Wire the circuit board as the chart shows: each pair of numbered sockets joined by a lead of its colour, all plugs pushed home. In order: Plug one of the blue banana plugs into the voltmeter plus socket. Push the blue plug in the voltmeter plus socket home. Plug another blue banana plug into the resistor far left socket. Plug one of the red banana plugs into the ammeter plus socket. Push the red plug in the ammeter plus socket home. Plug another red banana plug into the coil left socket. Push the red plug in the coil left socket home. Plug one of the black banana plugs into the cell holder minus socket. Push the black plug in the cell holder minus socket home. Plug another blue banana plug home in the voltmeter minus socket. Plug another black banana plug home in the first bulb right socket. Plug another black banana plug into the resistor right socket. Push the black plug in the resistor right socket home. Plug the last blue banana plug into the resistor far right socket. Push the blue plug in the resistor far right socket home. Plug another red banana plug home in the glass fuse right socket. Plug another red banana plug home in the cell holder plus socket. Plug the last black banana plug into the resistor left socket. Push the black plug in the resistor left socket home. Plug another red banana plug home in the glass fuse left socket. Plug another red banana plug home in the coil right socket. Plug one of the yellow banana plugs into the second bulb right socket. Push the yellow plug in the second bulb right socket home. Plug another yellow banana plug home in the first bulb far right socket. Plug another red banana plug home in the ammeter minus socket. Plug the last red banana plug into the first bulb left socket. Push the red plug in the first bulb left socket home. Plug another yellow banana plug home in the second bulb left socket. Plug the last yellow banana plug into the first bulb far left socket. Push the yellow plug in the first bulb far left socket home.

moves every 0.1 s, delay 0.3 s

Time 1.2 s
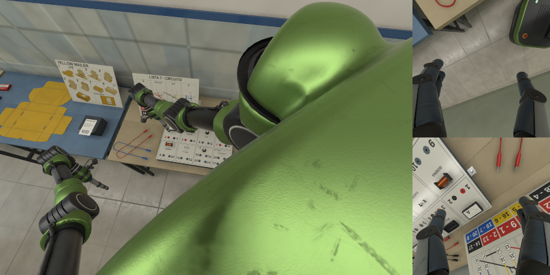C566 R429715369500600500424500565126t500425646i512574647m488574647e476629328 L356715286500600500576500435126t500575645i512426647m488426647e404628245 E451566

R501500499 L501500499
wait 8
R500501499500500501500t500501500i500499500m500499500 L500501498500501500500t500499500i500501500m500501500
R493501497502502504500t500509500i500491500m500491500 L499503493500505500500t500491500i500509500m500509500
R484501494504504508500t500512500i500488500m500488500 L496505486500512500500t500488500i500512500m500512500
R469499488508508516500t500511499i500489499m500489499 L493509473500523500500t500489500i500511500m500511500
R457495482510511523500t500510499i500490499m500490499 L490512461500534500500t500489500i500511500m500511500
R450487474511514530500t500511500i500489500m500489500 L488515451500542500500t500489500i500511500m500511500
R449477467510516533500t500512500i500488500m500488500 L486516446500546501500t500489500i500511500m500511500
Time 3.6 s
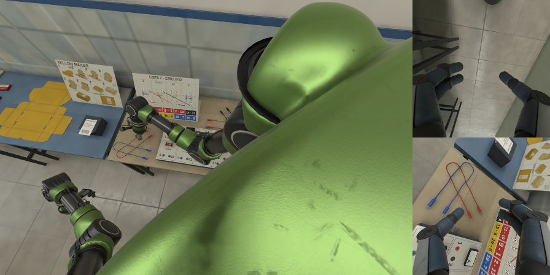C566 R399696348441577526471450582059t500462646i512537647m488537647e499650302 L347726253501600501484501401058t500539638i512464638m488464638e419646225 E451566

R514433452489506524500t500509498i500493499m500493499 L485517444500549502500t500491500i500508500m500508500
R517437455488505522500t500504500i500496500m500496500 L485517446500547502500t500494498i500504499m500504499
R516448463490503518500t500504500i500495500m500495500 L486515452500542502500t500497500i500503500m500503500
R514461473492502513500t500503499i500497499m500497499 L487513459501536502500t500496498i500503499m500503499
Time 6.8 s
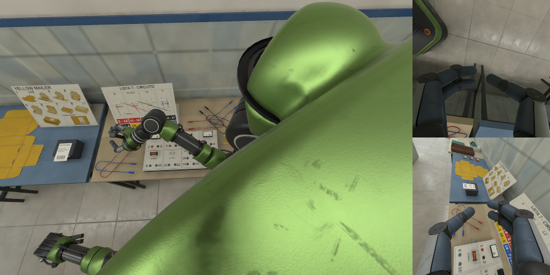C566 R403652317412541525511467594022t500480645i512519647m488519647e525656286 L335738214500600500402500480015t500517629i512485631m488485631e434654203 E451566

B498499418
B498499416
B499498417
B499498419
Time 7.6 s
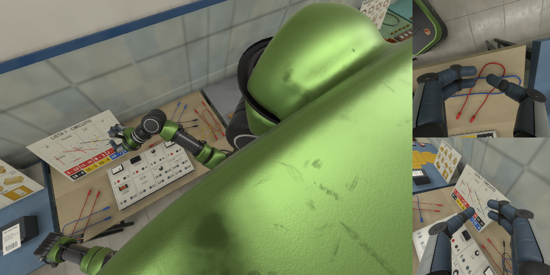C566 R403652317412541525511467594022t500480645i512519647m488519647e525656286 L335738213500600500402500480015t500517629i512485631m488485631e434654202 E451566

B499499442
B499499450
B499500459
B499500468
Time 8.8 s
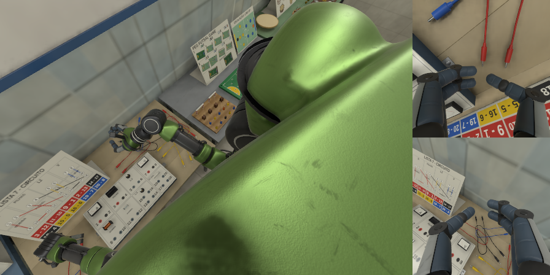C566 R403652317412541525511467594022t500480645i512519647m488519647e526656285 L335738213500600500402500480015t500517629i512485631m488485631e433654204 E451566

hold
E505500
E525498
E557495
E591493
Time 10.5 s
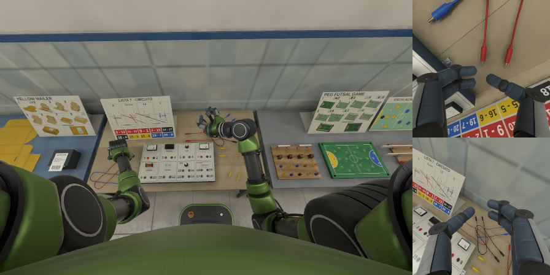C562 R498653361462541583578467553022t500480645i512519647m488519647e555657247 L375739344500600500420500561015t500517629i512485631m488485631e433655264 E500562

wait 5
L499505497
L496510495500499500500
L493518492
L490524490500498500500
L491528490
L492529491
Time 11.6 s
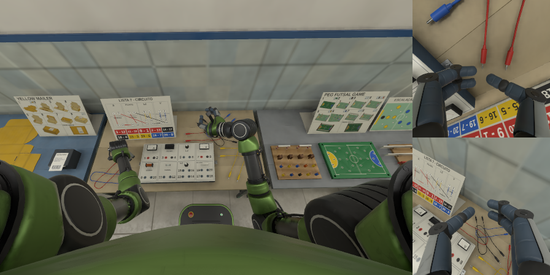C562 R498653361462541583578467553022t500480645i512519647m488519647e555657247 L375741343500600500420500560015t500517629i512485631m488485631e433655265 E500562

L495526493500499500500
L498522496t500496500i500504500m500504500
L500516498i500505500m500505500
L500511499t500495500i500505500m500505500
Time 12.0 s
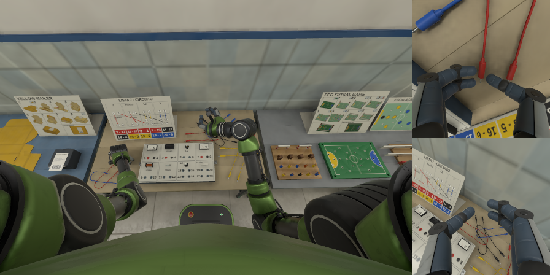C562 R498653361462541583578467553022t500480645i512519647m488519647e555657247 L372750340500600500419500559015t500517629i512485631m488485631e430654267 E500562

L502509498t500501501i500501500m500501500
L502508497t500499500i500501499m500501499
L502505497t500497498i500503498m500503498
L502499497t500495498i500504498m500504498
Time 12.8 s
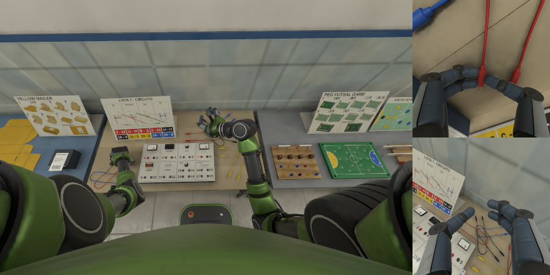C562 R498653361462541583578467553022t500480645i512519647m488519647e555657247 L371753340500600500419500559007t500513627i512488629m488488630e428653270 E500562

L501475499
hold
hold
hold
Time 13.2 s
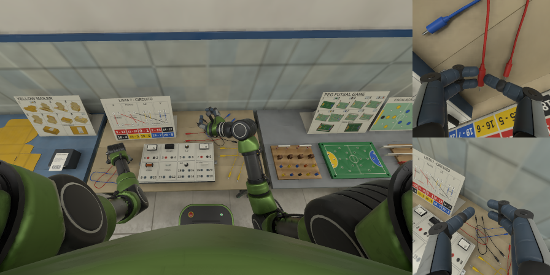C562 R498653361462541583578467553022t500480645i512519647m488519647e555657247 L371743340500600500419500559007t500512628i512488630m488488630e432655265 E500562

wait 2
L503501501503496497500
L506501503506491494500
L510501506511482489500
L514500509515474484500
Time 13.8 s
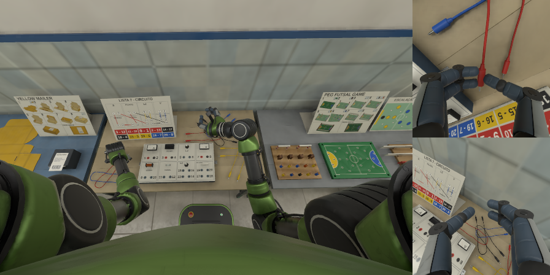C562 R498653361462541583578467553022t500480645i512519647m488519647e555657247 L372741340500600500419500559007t500512628i512488630m488488630e433655263 E500562

L516498512518468480500
L516496514520465478500
L513493515521463477500
L510491516521462477500
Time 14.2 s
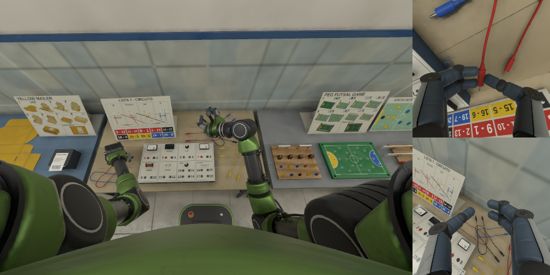C562 R498653361462541583578467553022t500480645i512519647m488519647e555657247 L375741342509599511411504545007t500512628i512488630m488488630e433655262 E500562

L505488515520462476500
L502487514519461476500
L498486513519461476500
L494485511518461477500
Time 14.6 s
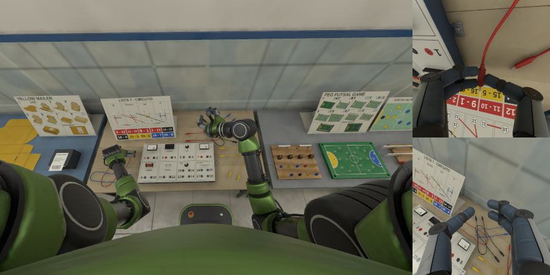C562 R498653361462541583578467553022t500480645i512519647m488519647e555657247 L379739347523589540403521509007t500512628i512488630m488488630e434656260 E500562

L490485509518461477500
L487485506518460476500
L484486503517460476500
L481486499516460476500
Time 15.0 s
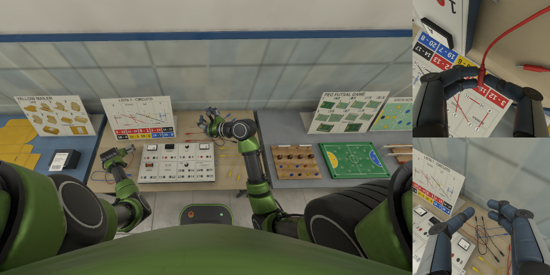C562 R498653361462541583578467553022t500480645i512519647m488519647e555657247 L379734353521571567416548476007t500512628i512488630m488488630e435656258 E500562

L479488496516460476500
L478490493515460476500
L477492489515459476500
L477494486514459476500
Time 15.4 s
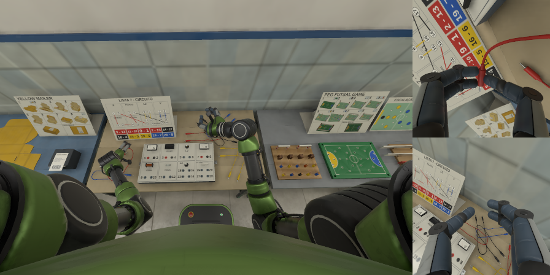C562 R498653361462541583578467553022t500480645i512519647m488519647e555657247 L374728355502553585448573456007t500512628i512488630m488488630e436656255 E500562

L478496482514459475500
L478499478513460475500
L480502475512460475500
L481504473512460474500
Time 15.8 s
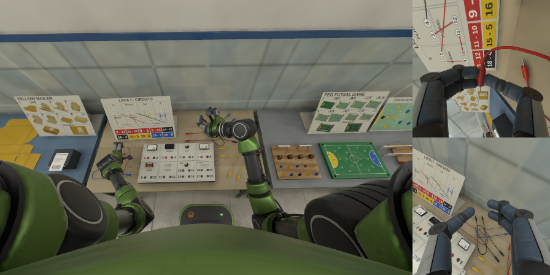C562 R498653361462541583578467553022t500480645i512519647m488519647e555657247 L366725352475541588491589456007t500512628i512488630m488488630e438657253 E500562

L485507471511460474500
L488509469511460473500
L492512467510460473500
L496513466509460473500
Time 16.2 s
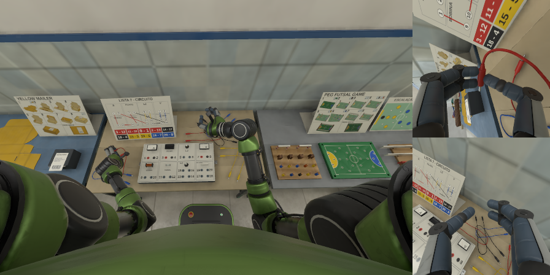C562 R498653361462541583578467553022t500480645i512519647m488519647e555657247 L359724346451539578529591472007t500512628i512488630m488488630e440657251 E500562

L501515466508460473500
L505516465508460472500
L510517466508460471500
L514517467508460471500
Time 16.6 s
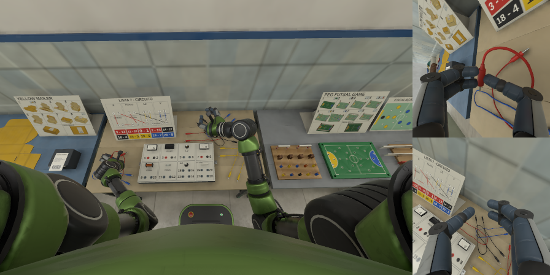C562 R498653361462541583578467553022t500480645i512519647m488519647e555657247 L355727335434549557561579503007t500512628i512488630m488488630e442657249 E500562

L519517469507461470500
L523517471506461470500
L528515473505462469500
L532513476505462469500
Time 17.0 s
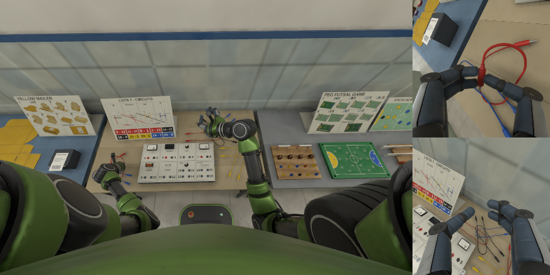C562 R498653361462541583578467553022t500480645i512519647m488519647e555657247 L357733323433569528573552545007t500512628i512488630m488488630e444657247 E500562

L535510479505463468500
L538509482504463468500
L539508486504465469500
L537509489503468471500
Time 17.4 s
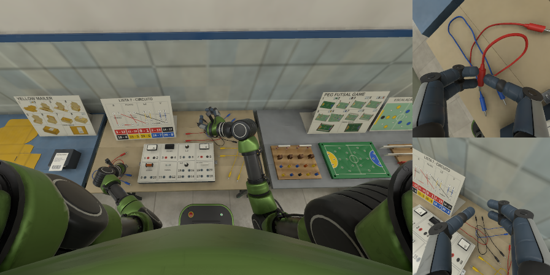C562 R498653361462541583578467553022t500480645i512519647m488519647e555657247 L366739313453588508559524577007t500512628i512488630m488488630e446657245 E500562

L529514493502475477500
L521522495501483483500
L512527498501491490500
L506529499i500503499m500503499
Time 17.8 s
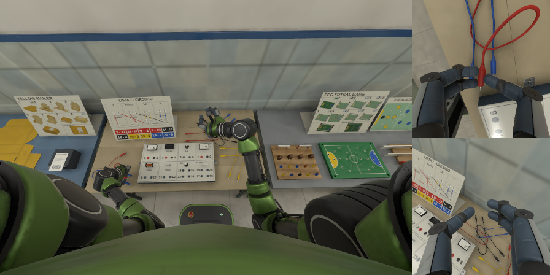C562 R498653361462541583578467553022t500480645i512519647m488519647e555657247 L379742308485599500528505596007t500512628i512488630m488488630e448657244 E500562

L502524499t500499500i500501500m500501500
L501517499t500501500i500499500m500499500
L500511499t500502500i500497501m500498500
L500509499500500500500t500503499i500494502m500496499
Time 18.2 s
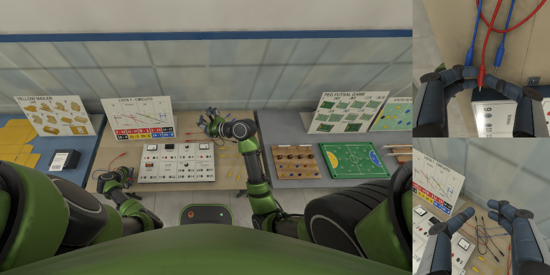C562 R498653361462541583578467553022t500480645i512519647m488519647e555657247 L384749307500600500514500599007t500512628i512488630m488488630e446657245 E500562

L500504498t500504499i500492503m500495499
L501498498t500505500i500490505m500495500
L501486498t500504501i500489506m500497501
L501475499i500490506
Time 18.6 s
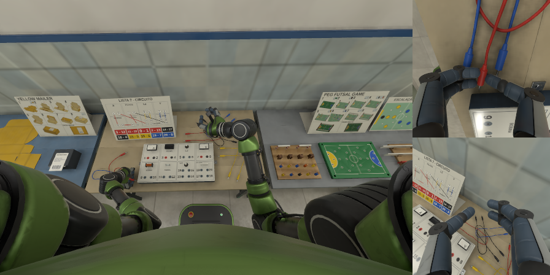C562 R498653361462541583578467553022t500480645i512519647m488519647e554657247 L384752307500600500513500599010t500515628i512490626m488487630e444657246 E500562

L500468499t500501501i500495503
L501470499i500501500
L500479499i500503499
L500489500
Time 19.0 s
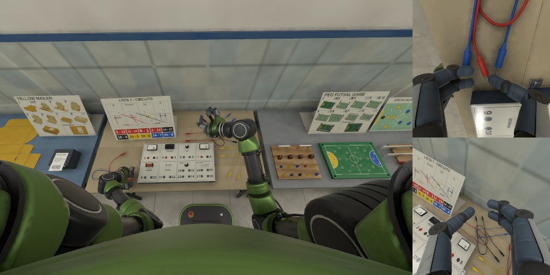C562 R498653361462541583578467553022t500480645i512519647m488519647e555657247 L385748307500600500513500599023t500520629i512479631m488482630e447657245 E500562

L500496500i500502499
hold
hold
hold
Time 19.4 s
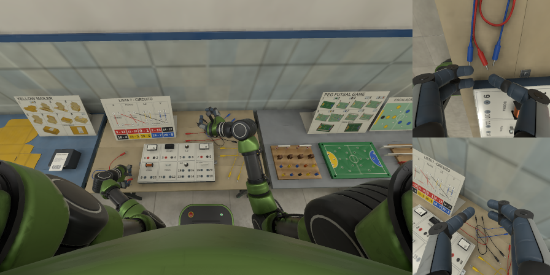C562 R498653361462541583578467553022t500480645i512519647m488519647e555657247 L384741307500600500514500599023t500520629i512480631m488481630e449657243 E500562

L496502505500499500500t500496500i500504500m500503500
L492505511500498500500t500499500i500501500m500501500
L488507517500497500500t500498500i500503500m500503500
L487508520501497500500t500499499
L489506516t500496498i500503499m500503499
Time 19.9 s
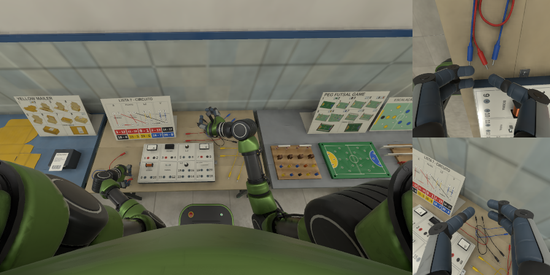C562 R498653361462541583578467553022t500480645i512519647m488519647e555657247 L384740307500600500513500599021t500519629i512482631m488482630e449657243 E500562

L493504511t500499500i500501500m500501500
L497502505500499500500t500497499i500502499m500502499
L499501502t500501502i500499501m500499501
L500501500
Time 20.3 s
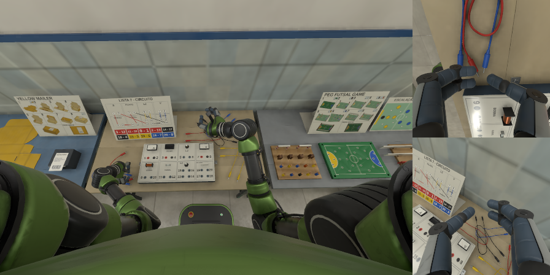C562 R498653361462541583578467553022t500480645i512519647m488519647e555657247 L381742312500600500511500599016t500518629i512484631m488484630e444657247 E500562

Lt500501501
hold
hold
L499505500500502501500
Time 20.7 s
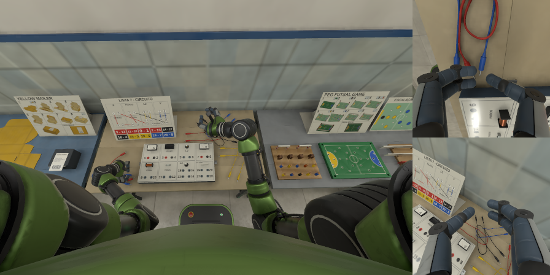C562 R498653361462541583578467553022t500480645i512519647m488519647e555657247 L380742314500600500509500600015t500517629i512484631m488485631e442657248 E500562

L498510501500504501500
L496518502500506501500
L496524503500507500500
L496526502500506500500
L498524502500505500500t500496500i500505499m500505499
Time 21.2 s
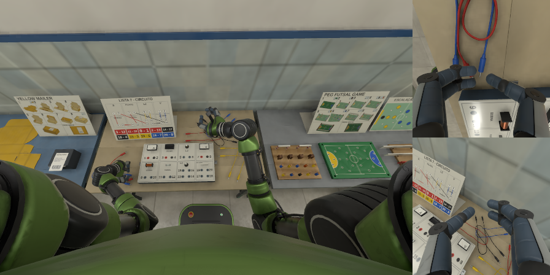C562 R498653361462541583578467553022t500480645i512519647m488519647e555657247 L379744315500600500512500599015t500516629i512484631m488485631e442657248 E500562

L499519500t500495500
L500515499t500495500i500505500m500504500
L502515498t500495500i500505500
L502514499t500497500i500502500m500499502
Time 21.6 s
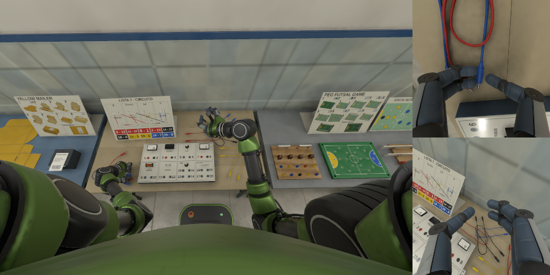C562 R498653361462541583578467553022t500480645i512519647m488519647e555657247 L378751316500600500518500598011t500514629i512486631m488488629e437657252 E500562

L503512498t500498499i500501499m500498502
L503508498t500497498i500502499
L503499497m500499502
L503489497t500498498
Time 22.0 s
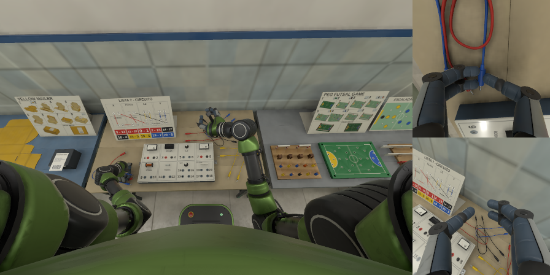C562 R498653361461541583578467553022t500480645i512519647m488519647e554657248 L376752316499600499519502598005t500511630i512489631m488489628e434656254 E500562

L502477498m500500502
L501467499t500498499
L501470499i500502499m500502500
L501479499t500499502i500503501m500502501
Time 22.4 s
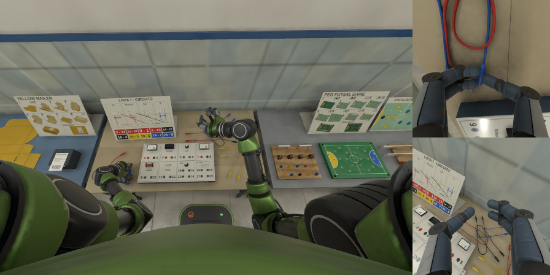C562 R498653361462541583578467553022t500480645i512519647m488519647e555657247 L378750315500600499519501598003t500509628i512490630m488488629e437657252 E500562

Lt500498502i500504501m500504501
L500496500t500497502i500504501m500504501
Li500503500m500505500
Lt500499499i500501499m500501499
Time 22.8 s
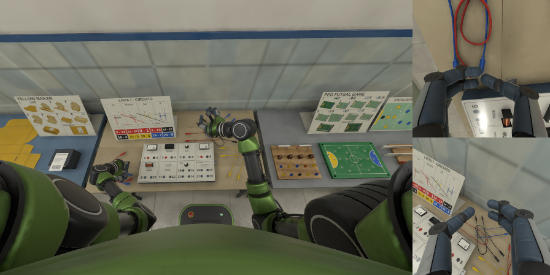C562 R498653361462541583578467553022t500480645i512519647m488519647e555657247 L378742315499600500519500598000t500508628i512492630m488489630e440657250 E500562

Lt500496497i500504498m500503498
Lt500494496i500505497m500504498
Lt500494496i500505497m500504498
L500501500500505500500t500498498i500501498m500501499
L500501499500510500500t500507501i500494500m500494501
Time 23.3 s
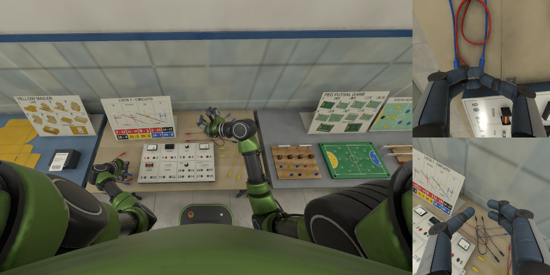C562 R498653361462541583578467553022t500480645i512519647m488519647e555657247 L378741315499600500519500598000t500505628i512496630m488494630e440657249 E500562

L499501499500521500500t500512502i500489501m500490502
L499501499500530500500t500512502i500489501m500490501
L499502499500539500500i500493501
L499502500500543500500t500503500
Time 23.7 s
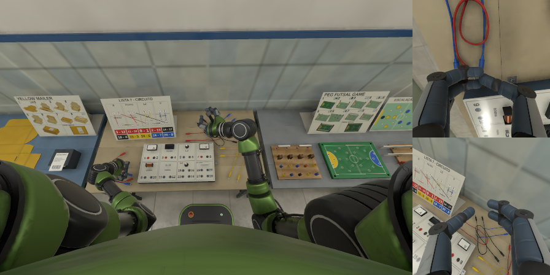C562 R498653361462541583578467553022t500480645i512519647m488519647e555657247 L378741316499600500526500597000t500507628i512494630m488492630e440657250 E500562

L499502500500546500500m500499500
L499501500500547499500
L499501500500547499500
L499501500499547499500
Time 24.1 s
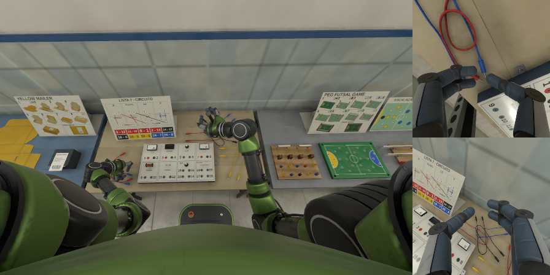C562 R498653361462541583578467553022t500480645i512519647m488519647e555657247 L378741315499600500563501578015t500516630i512485631m488484630e434656254 E500562

L498501500499547500500
L498501500499547500500
L499501500500547499500
L499502500500547499500
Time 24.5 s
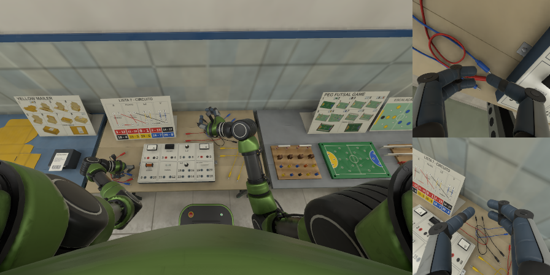C562 R498653361462541583578467553022t500480645i512519647m488519647e555657247 L377741315499600501594501535015t500516630i512485631m488484630e426654260 E500562

L499501500499547499500
L499501500499547500500
L499501499499547500500
L499501499500547500500
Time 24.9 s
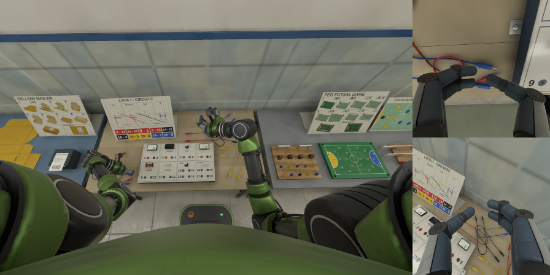C562 R498653361462541583578467553022t500480645i512519647m488519647e555657247 L377742316500600501598501482015t500516630i512485631m488484630e420652266 E500562

L500502499500547500500
L499501500500547500500
L499502500499547500500
L499501500499547500500
